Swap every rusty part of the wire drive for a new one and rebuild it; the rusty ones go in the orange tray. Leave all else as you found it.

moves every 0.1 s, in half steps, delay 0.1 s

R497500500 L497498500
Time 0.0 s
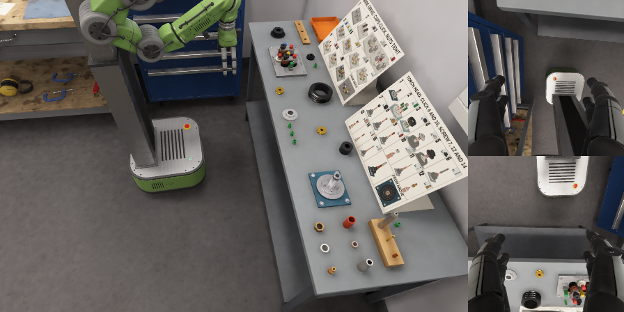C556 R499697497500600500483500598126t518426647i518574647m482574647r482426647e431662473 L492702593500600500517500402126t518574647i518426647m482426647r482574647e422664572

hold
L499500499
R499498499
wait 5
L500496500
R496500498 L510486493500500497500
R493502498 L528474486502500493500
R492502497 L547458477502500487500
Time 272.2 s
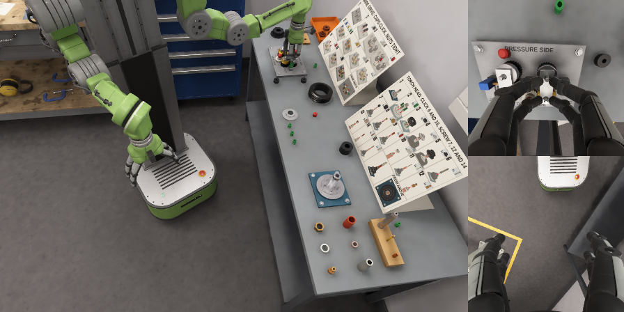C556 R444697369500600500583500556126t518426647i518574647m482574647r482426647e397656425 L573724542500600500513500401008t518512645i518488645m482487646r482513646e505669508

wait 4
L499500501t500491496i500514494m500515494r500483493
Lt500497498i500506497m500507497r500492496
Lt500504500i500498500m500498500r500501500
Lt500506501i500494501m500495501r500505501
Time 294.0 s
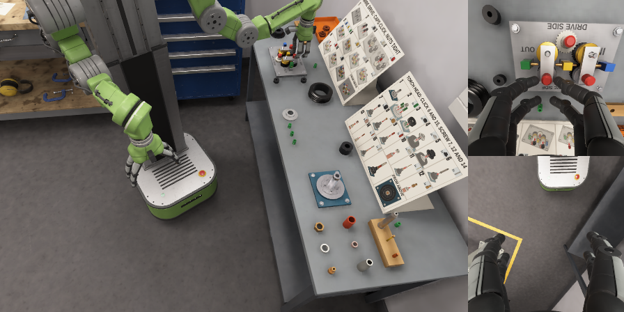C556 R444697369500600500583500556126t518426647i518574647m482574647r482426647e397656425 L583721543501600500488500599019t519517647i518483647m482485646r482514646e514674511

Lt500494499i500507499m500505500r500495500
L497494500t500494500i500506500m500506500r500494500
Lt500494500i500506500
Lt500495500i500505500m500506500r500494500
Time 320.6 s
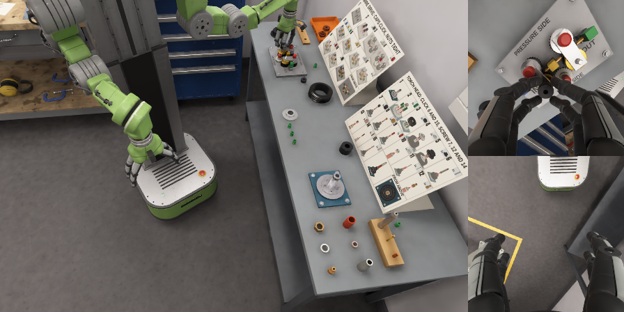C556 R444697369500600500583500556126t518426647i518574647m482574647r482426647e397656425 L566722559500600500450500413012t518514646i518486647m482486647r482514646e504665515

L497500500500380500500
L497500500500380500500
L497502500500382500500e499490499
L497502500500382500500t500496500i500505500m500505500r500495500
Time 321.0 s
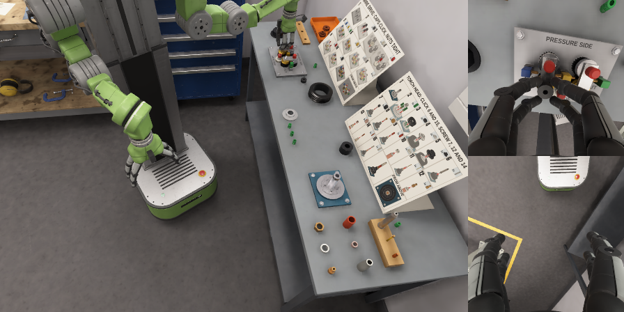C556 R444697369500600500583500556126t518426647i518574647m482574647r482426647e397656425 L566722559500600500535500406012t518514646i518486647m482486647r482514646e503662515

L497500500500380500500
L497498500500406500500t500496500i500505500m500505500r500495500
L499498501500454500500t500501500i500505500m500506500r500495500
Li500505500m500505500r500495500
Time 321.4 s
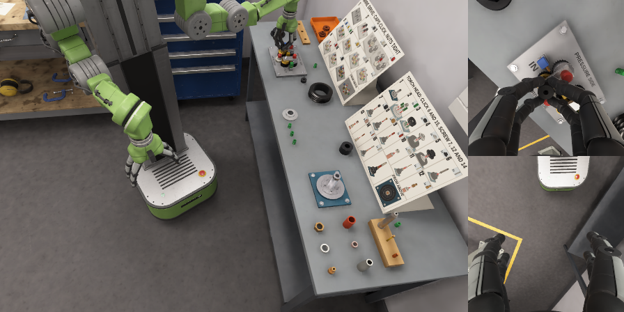C556 R444697369500600500583500556126t518426647i518574647m482574647r482426647e397656425 L566723559500600499589500454004t518510646i518491647m482491647r482510647e503659515

Li500505500m500505500r500495500
Lt500494498i500507496m500507496r500494497
L499498499501526499500t500488495i500514492m500514492r500486492
Re500498500 L499498499501572499500t500484494i500519489m500520489r500481489e499518499
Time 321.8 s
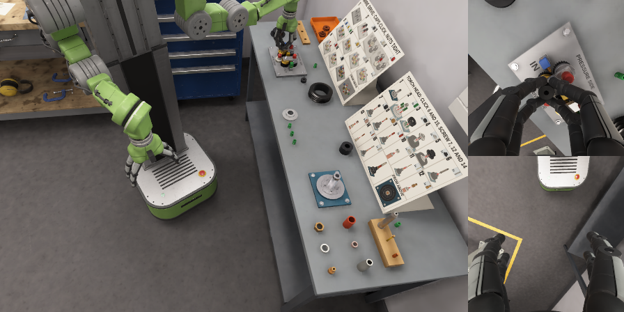C556 R444697369500600500583500556126t518426647i518574647m482574647r482426647e397656425 L566723559500600500589500454000t518510646i518495646m482494647r482507647e503659515

L499498499500606500500t500490496i500514493m500516492r500484492
L499498499500620500500t500490496i500516492m500514493r500485493
L499496499500620500500t500492496i500516491m500516491r500484491
L499496499500620500500t500492496
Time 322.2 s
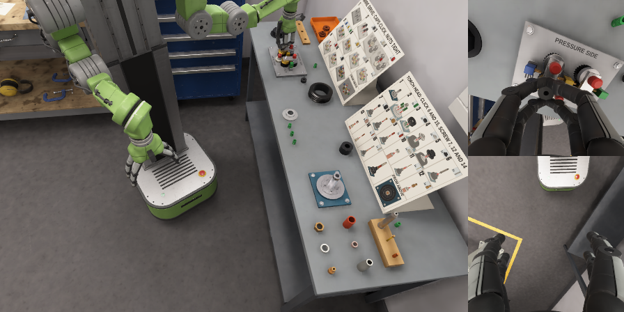C556 R444697369500600500583500556126t518426647i518574647m482574647r482426647e397656425 L566723559500600500533500405000t519504644i518497645m482497645r482503645e503662515

L497498500500620500500
Re500498500 L497498497499620499500r500484492e500520500
L497498497499620499500
L497498500500620500500i500517491
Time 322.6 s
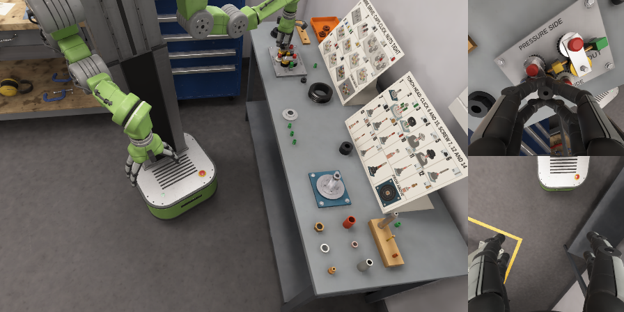C556 R444697369500600500583500556126t518426647i518574647m482574647r482426647e397656425 L566723559500600500448500414000t519503644i518496645m482497645r482503645e503666515

L496498498500620500500
L497498497500620500500
L497498497500620500500t499492496
L497498497500620500500
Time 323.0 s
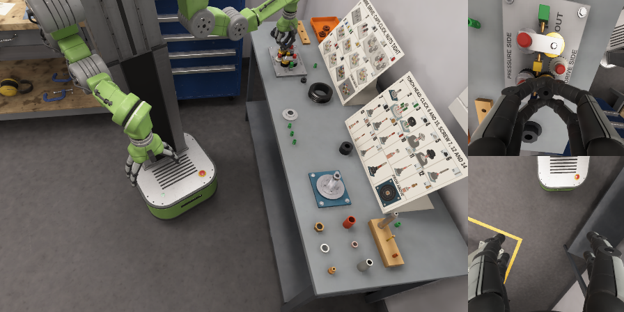C556 R444697369500600500583500556126t518426647i518574647m482574647r482426647e397656425 L566723559500600500401500485000t519503644i518496645m482497645r482503645e503668515

L496498498500618500500
Re500498500 L496498498500620500500r500483491e503518503
L496498498500620500500
L496498498500620500500
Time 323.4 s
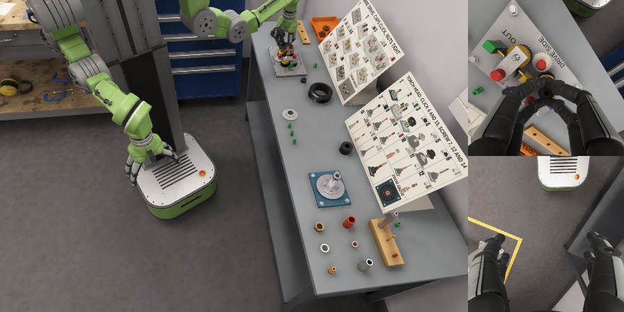C556 R444697369500600500583500556126t518426647i518574647m482574647r482426647e397656425 L566723559500600500426500567000t519503644i518497645m482498645r482504646e504671515

L496498498500620500500
L497498500500620500500
L496498501500618500500
L497498500500618500500
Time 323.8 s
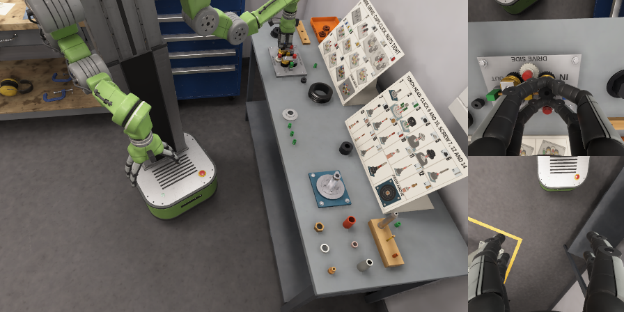C556 R444697369500600500583500556126t518426647i518574647m482574647r482426647e397656425 L566723559500600500504500600000t519504644i518498645m482498644r482505646e504674515

L497498500500620500500
L497498500501620499500
L499498501501620499500t500493496i500514492m500513493r500484491
L499498501500620500500t500500499i500504497m500503498r500494496
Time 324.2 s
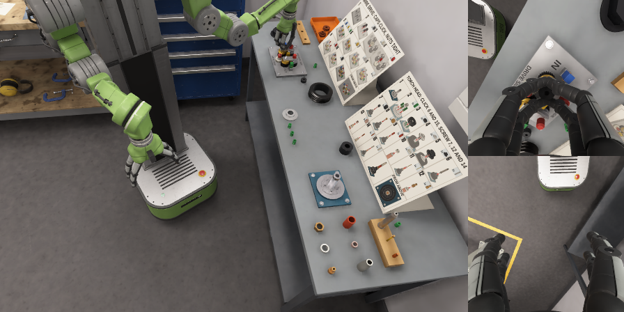C556 R444697369500600500583500556126t518426647i518574647m482574647r482426647e397656425 L566723559500600500579500561000t519504644i518498645m482498644r482505646e504675516

L499498499500594500500t500507502i500493501m500492501r500505500
L499498499500546500500t499510503i500489502m500488502r500509501
L499496499500486500500t499511503i500488502m500487503r500511502
L497494500500430500500i500489502m500489502r500509502
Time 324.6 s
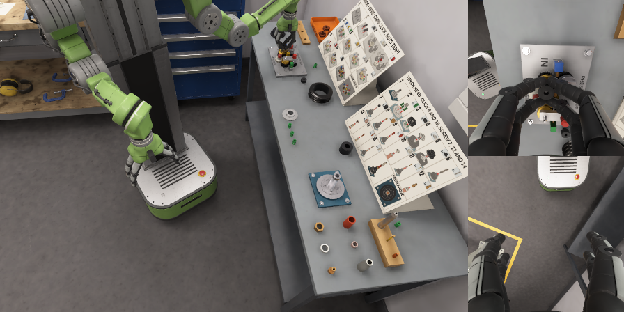C556 R444697369500600500583500556126t518426647i518574647m482574647r482426647e397656425 L566723559500600500599500514004t519511646i518491646m482491645r482510646e505676516

L497494500501396499500t500502501i500496501m500496501r500503501e499496499
L497496500500384500500t500499500m500499500
L499496501500382500500i500502500m500502500
L499498501500382500500
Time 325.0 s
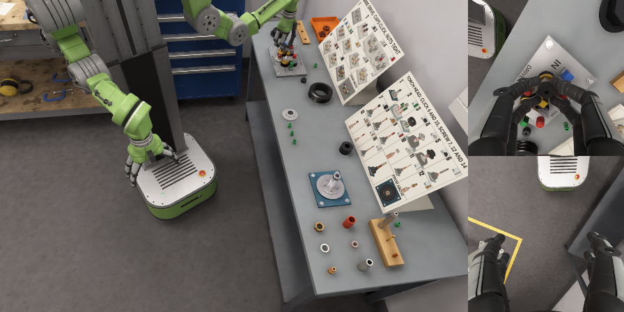C556 R444697369500600500583500556126t518426647i518574647m482574647r482426647e397656425 L566722559500600500563500577014t518514647i518484647m482485647r482515647e504675516

L497498500500382500500
L497498500500382500500e500494500
L497498500500382500500
L497498500500382500500
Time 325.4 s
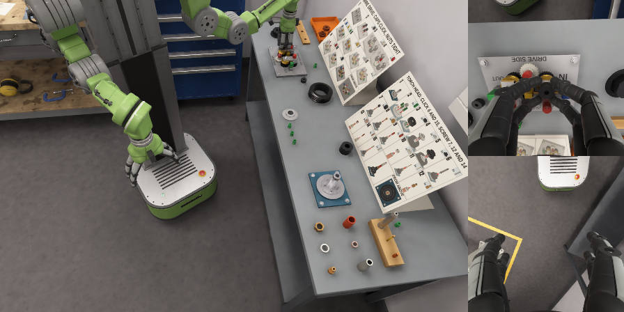C556 R444697369500600500583500556126t518426647i518574647m482574647r482426647e397656425 L566722559500600500482500598012t518514647i518486647m482486647r482514647e504673515

L497498500500384500500
L497498500499384499500
L499498501500382500500
L497498500500382500500e500492500
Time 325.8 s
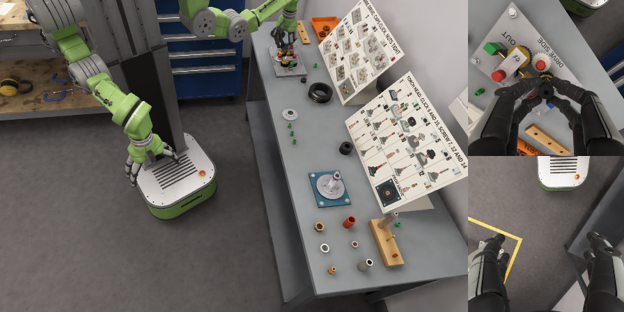C556 R444697369500600500583500556126t518426647i518574647m482574647r482426647e397656425 L566722559500600500414500551012t518514647i518486647m482486647r482514647e504670515

L497498500500382500500
L499498501500382500500
L499498501500382500500
L497498500500384500500
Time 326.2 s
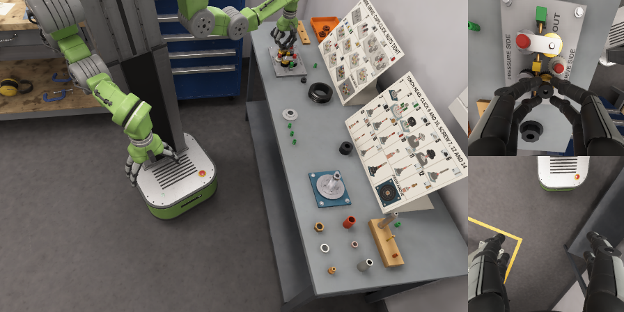C556 R444697369500600500583500556126t518426647i518574647m482574647r482426647e397656425 L566722559500600500406500467012t518514647i518486647m482486647r482514647e504668515

L497498500501384499500e499490499
L497498500501382499500
L499500499500382500500
L497502500500382500500
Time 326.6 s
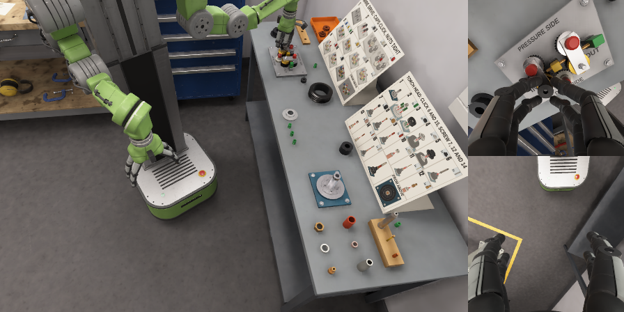C556 R444697369500600500583500556126t518426647i518574647m482574647r482426647e397656425 L566722559500600500473500404012t518514647i518486647m482486647r482514647e503664515

L499502501500382500500e500490500
L497502500499384499500
L497500500501384499500t500494500i500506500m500506500r500494500
L497500500500384500500
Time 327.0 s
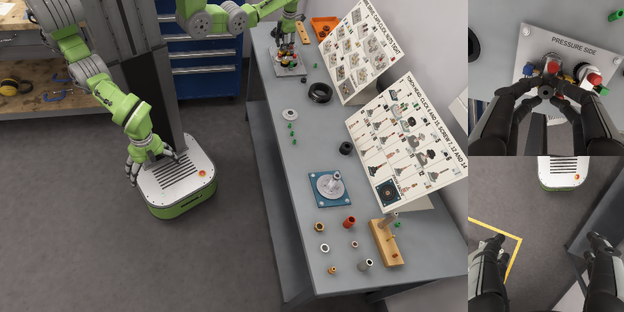C556 R444697369500600500583500556126t518426647i518574647m482574647r482426647e397656425 L566723559500600499547499412012t518514647i518486647m482486647r482514647e503662515

L499498499500408500500t500494500i500506500m500506500r500494500
L497498500500454500500t500500499i500506499m500506499r500493499
Lt500495498i500506498m500505498r500494498
Lt500490496i500513494m500512494r500488494
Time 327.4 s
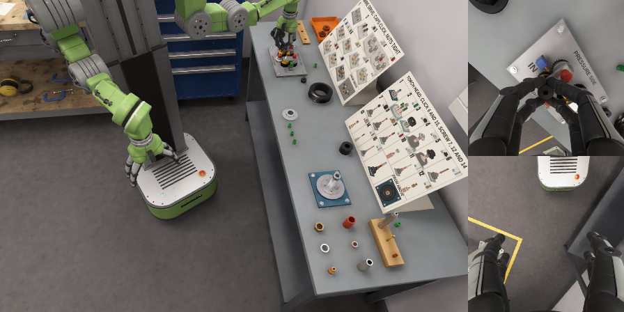C556 R444697369500600500583500556126t518426647i518574647m482574647r482426647e397656425 L566723559500600500585500447001t518509647i518492647m482493647r482507647e503659515

L497498500500500500500
Lt500494497i500509496m500508496r500492496
Lt500494497i500509496m500509496r500491496
L499496499500526500500t500488494i500517491m500516492r500484492e500508500
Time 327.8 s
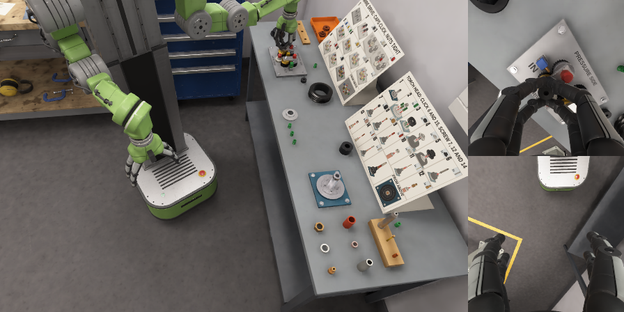C556 R444697369500600500583500556126t518426647i518574647m482574647r482426647e397656425 L566723559500600500585500447000t519505646i518496645m482497645r482503645e503660515

L499496499500572500500t500480489i500528482m500527483r500473483
L499496499500606500500t499477486i500533477m500531478r500468477
L497496500500616500500t499476484i500537472m500535473r500463472
L497496500499618499500t499473480i500541466m500538468r500460467
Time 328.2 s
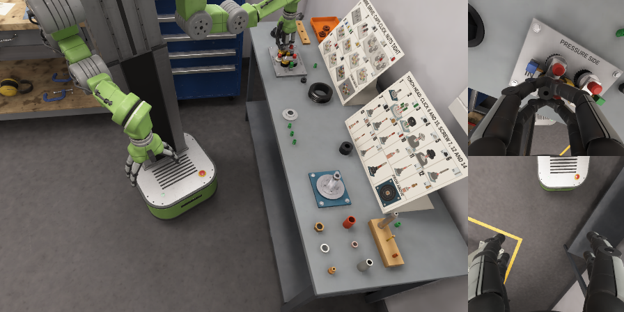C556 R444697369500600500583500556126t518426647i518574647m482574647r482426647e397656425 L566723559499600500544500410000t519502644i518495646m482498644r482504645e503662515

Re500498500 L497498500499618499500t499472479i500543463m500540466r500458464e500520500
L499498499501618499500m500539467
L499496499501618499500t499473480
L499496499500618500500
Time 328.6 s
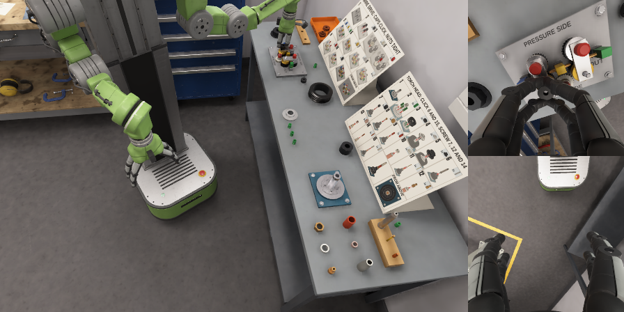C556 R444697369500600500583500556126t518426647i518574647m482574647r482426647e397656425 L566723559500600501461501408000t520501644i518494647m482498644r482505646e503665515

L499498499499616501500
L499498499500618500500
L499498499500618500500
L499498499500618500500
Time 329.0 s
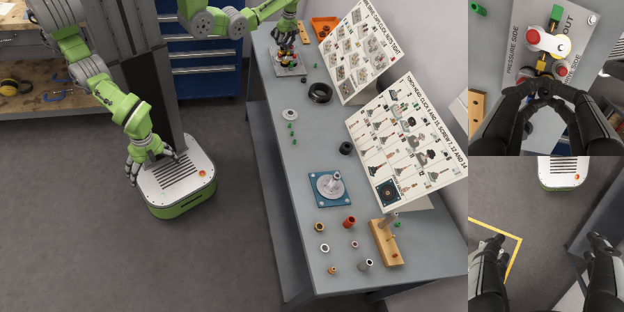C556 R444697369500600500583500556126t518426647i518574647m482574647r482426647e397656425 L566723559500600500405500470000t520498642i518494647m482498644r482505646e503668515

Re500498500 L499498499500618500500t498476483e503518503
L497496497500618500500
L497496497500616500500
L497498497500616500500i500546461
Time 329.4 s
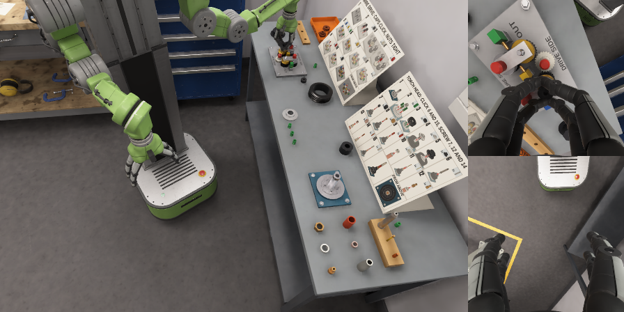C556 R444697369500600500583500556126t518426647i518574647m482574647r482426647e397656425 L566723559500600500415500553000t520498642i518493648m482499644r482505646e504671515

L497498497500618500500t499477483
L496498498500618500500
L496498498500618500500m500538468
L496498498500618500500i500547460r500455462
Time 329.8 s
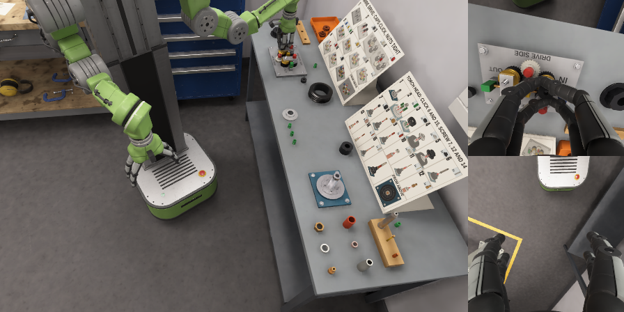C556 R444697369500600500583500556126t518426647i518574647m482574647r482426647e397656425 L566723559500600500484500599000t520498641i518492648m482500643r482507647e504673515

L496498498500618500500m500537469
L497498500500618500500t498479486i500545464m500535473r500456465
L497498500500618500500i500546463m500535472r500455464
L500498503501618499500t498478484i500548459m500537469r500454461
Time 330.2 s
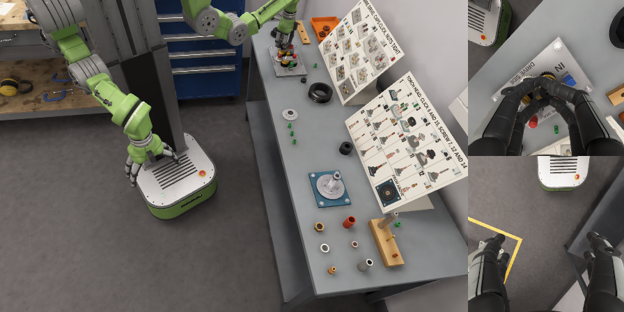C556 R444697368500600500583500556126t518426647i518574647m482574647r482426647e397656425 L566723559500600500573500569000t520497641i518491648m482501643r482507647e504675516

L500500503500618500500t498480486i500545463m500534472r500457466
L499500501500592500500t499479485i500546462m500535471r500456464
L500500500499546499500t499479484i500548459m500536469r500454462
hold
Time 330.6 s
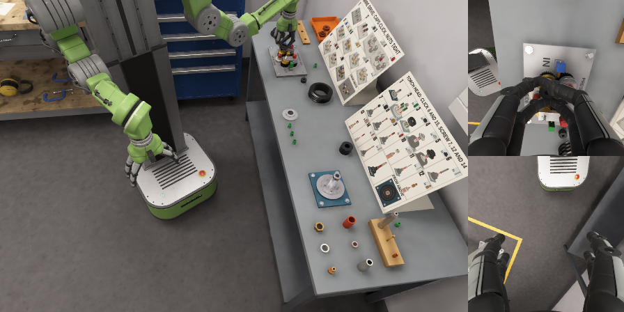C556 R444697369500600500583500556126t518426647i518574647m482574647r482426647e397656425 L566723559500600500599500515000t520496641i518490648m482501643r482508647e504676516

L500500500500502500500
hold
Lt498482487i500545464m500532474r500456465
L500502500t499496497i500528482m500516490r500473483
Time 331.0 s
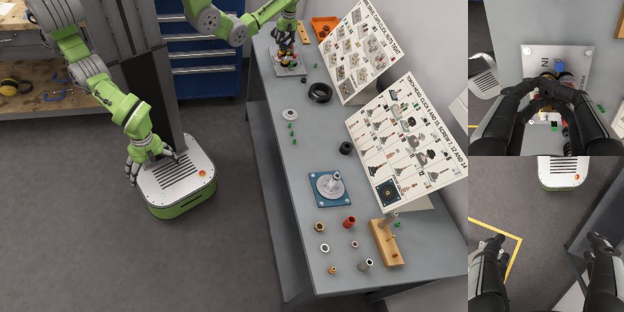C556 R444697369500600500583500556126t518426647i518574647m482574647r482426647e397656425 L566723559500600500599500512000t520496641i518490648m482501643r482508648e504676516

Lt499513504i500504495m500493501r500497496
Lt499519506i500495499m500484504r500506499
Li500495499
hold
L497492500i500497500m500495501
